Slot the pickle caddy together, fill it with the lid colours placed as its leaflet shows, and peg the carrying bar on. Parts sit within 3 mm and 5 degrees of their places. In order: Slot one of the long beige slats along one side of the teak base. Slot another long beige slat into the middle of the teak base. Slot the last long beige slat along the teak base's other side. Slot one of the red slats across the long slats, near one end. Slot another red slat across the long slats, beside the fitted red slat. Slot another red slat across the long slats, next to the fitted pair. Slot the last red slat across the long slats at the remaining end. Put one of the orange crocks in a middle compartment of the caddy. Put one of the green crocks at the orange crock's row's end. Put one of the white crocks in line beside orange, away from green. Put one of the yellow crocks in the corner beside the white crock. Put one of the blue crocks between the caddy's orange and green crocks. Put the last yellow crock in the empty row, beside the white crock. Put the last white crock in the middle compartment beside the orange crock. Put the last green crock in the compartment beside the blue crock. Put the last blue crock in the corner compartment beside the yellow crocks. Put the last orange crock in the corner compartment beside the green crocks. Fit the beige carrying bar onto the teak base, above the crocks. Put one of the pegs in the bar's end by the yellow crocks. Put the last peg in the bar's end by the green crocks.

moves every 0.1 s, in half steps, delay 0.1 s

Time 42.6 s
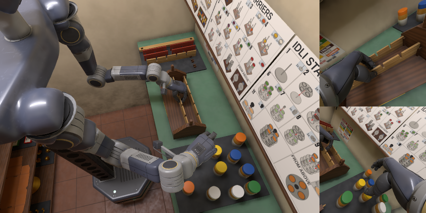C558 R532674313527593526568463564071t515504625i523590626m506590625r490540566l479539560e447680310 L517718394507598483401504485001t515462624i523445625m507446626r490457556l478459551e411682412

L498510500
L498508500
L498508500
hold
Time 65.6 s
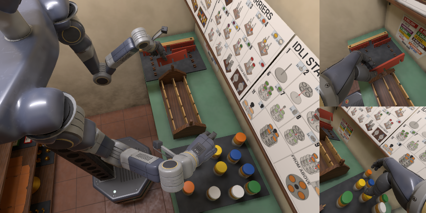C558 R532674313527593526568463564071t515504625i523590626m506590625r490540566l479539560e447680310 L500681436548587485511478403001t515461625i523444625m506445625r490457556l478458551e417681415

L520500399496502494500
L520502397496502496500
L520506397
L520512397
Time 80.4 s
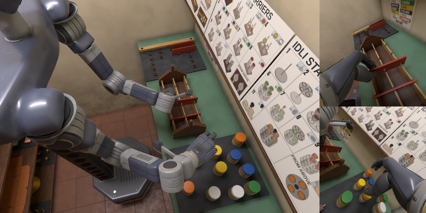C558 R532674313527593526568463564071t515504625i523590626m506590625r490540566l479539560e447680310 L510704383528596506521500402001t515461624i523445625m506444625r490458556l478458551e438675394

hold
L498508500504498496500t501487496r500499500
L498518498506496492500
L498522498504496494500
L498522500
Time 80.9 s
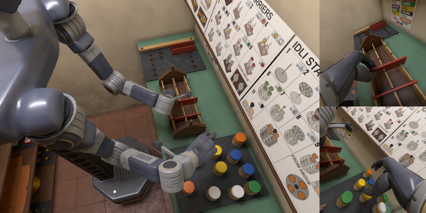C558 R532674313527593526568463564071t515504625i523590626m506590625r490540566l479539560e447680310 L510706383531595509522502403001t515461624i523445625m506444625r490457556l478458551e437675394

L498524502
L498528502
L498532502
L498532502
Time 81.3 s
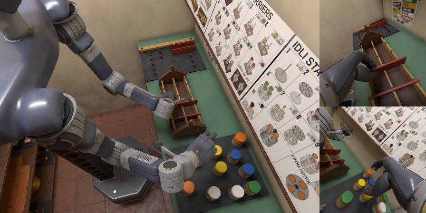C558 R532674313527593526568463564071t515504625i523590626m506590625r490540566l479539560e447680310 L510712383532594510523502403001t515461624i523445625m506444625r490457556l478458551e436675394

L498526502
L496522502
L496518502
L498512500
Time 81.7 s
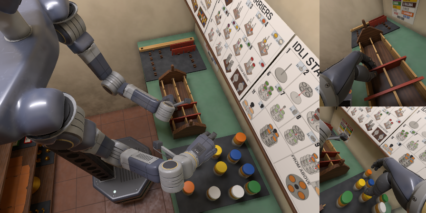C558 R532674313527593526568463564071t515504625i523590626m506590625r490540566l479539560e447680310 L510719383532594510523502403001t515461624i523445625m506444625r490457556l478458551e436676394

L498506500
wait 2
Lt501494498i499504499m500503499
Lt499500500i500501500m500501500
Lt500502500i500499500m500499500
Lt500503500i500497500m500497500
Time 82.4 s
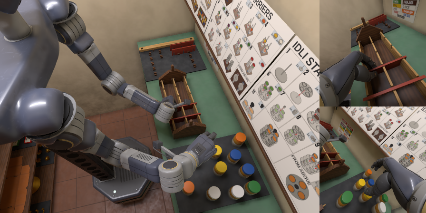C558 R532674313527593526568463564071t515504625i523590626m506590625r490540566l479539560e447680310 L510720383532594510523502403003t514462625i524444626m506443625r490457556l478458551e436676394

Lt500503500i500496500m500496500
Lt500506500i500495500m500494500r500501502l500501501
Lm500497500r500500504l501503503
Lr500501504l500501504
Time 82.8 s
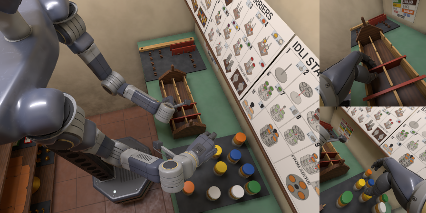C558 R532674313527593526568463564071t515504625i523590626m506590625r490540566l479539560e447680310 L510721383532594510523502403013t514467624i523439626m506438625r490458557l478459551e436676394

L498498502l500501503
Lr500503504l500499504
L498484502498502496500m501500500r500502504l501501504
L496458502492504490500r500501504l501501504
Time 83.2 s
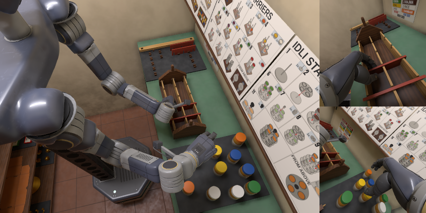C558 R532674313527593526568463564071t515504625i523590626m506590625r490540566l479539560e447680310 L510720383532594509523502403016t514469624i523438626m506438625r490460562l478460557e436676394

L496432506487504485500
L496414512485506481500
L497412528485508481500t501502500i500498500m500498501r500500501
L500420550487508485500
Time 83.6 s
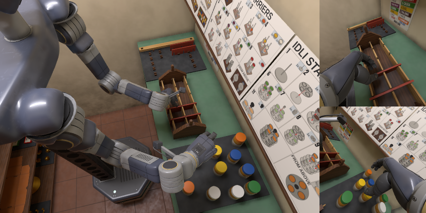C558 R532674313527593526568463564071t515504625i523590626m506590625r490540566l479539560e447680310 L510704385543590498518490402016t514469624i523438626m507438625r490460565l479461559e431678398

L505436572490504490500m500498500
L511456590494502494500
L510468598
L510472600498502500500
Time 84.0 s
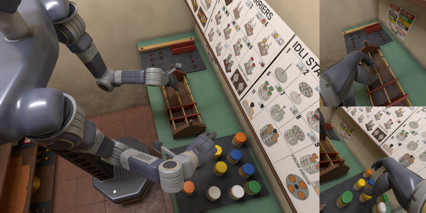C558 R532674313527593526568463564071t515504625i523590626m506590625r490540566l479539560e447680310 L512692401549587491514482403020t515471624i524436626m507436625r490460566l479461560e427679403

L508474600
L508474600500500500500
L506482600
L504492604502500502500
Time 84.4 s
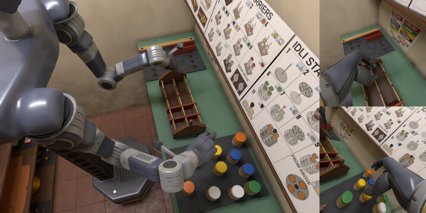C558 R532674313527593526568463564071t515504625i523590626m506590625r490540566l479539560e447680310 L515686423548587489513481403020t515471624i524436626m507435625r490460566l479461560e427679406

L498504602504498506500
L494516600506498506500
L492526598506498506500
L488532596508496508500
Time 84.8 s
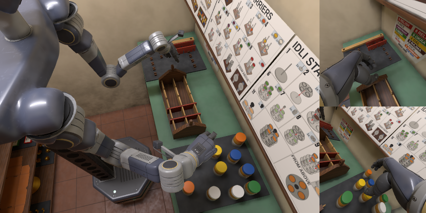C558 R532674313527593526568463564071t515504625i523590626m506590625r490540566l479539560e447680310 L514688446544589492514484402020t515471624i524436626m507435625r490460566l479461560e429679409

L488536596508496508500
L488538594508496508500
L488538594510496508500
L488536594510498510500
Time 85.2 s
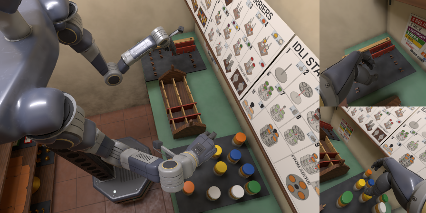C558 R532674313527593526568463564071t515504625i523590626m506590625r490540566l479539560e447680310 L512697468538593498518491402020t515471624i524436626m507435625r490460566l479461560e431678412

L490538594508498510500
L494540592508496508500
L509540584508496506500
L531540571506498504500
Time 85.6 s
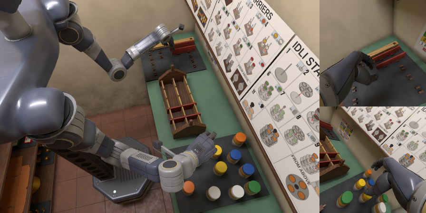C558 R532674313527593526568463564071t515504625i523590626m506590625r490540566l479539560e447680310 L511706489531595504520497402020t515471624i524436626m507435625r490460566l479461560e435676417

L544536552504500502500
L545528532
L531516515
L514504505
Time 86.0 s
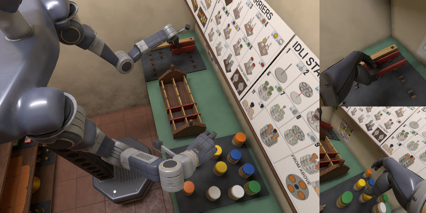C558 R532674313527593526568463564071t515504625i523590626m506590625r490540566l479539560e447680310 L520713499529596505520499402020t515471624i524436626m507435625r490460566l479461560e445671424

hold
hold
hold
hold
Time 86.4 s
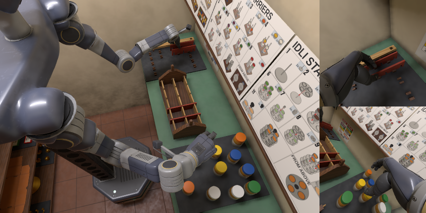C558 R531674313527593526568463564071t515504625i523590626m506590625r490540566l479539560e447680310 L521713500529596506520500402020t515471624i524436626m507435625r490460566l479461560e446670424

L500500498
L500500496
hold
hold
hold
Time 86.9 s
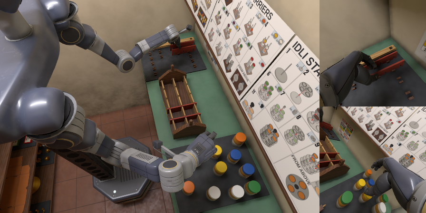C558 R532674313527593526568463564071t515504625i523590626m506590625r490540566l479539560e447680310 L521714499529596506520500402020t515471624i524436626m507435625r490460566l479461560e446670424

L498510498502498500500
L498522498t500499500i500501500
L498528498500498502500t500495499i500503499m500502499r500499499l500500499
L498528500t500496500i500504500m500503500r500499500l500499500
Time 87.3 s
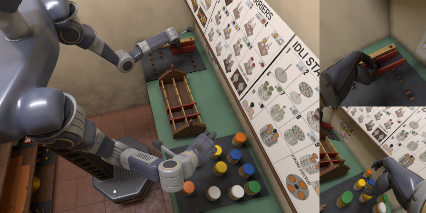C558 R532674313527593526568463564071t515504625i523590626m506590625r490540566l479539560e447680310 L521717499529596507521501402019t515470624i523436626m507435625r490460566l479461560e446670424

L498522500t500496500i500505500m500504500
L498514500t500497500i500505500m500504500r500500501
L498508498t500496500i500506500m500505500
L498502498i500505500m500504500l500501500
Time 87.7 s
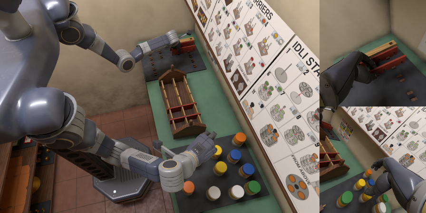C558 R532674313527593526568463564071t515504625i523590626m506590625r490540566l479539560e447680310 L521722499528596507521500402009t515465624i524443626m507440625r490459566l479460560e446670425

Lt500497500i500506500m500504500
L498500500t499501500i500501499m500505500
hold
Lt500499499i500501499
